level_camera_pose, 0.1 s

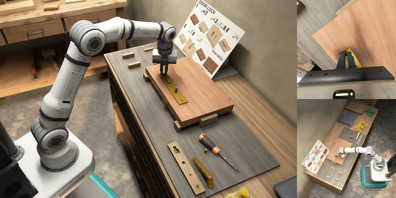R 74 784 980, 0 100 0, 100 0 -7, 8. Camera 886, 0 70 71, 100 0 0
R518696495500600500600500493008

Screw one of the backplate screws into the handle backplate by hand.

R519696495500600500583500444000
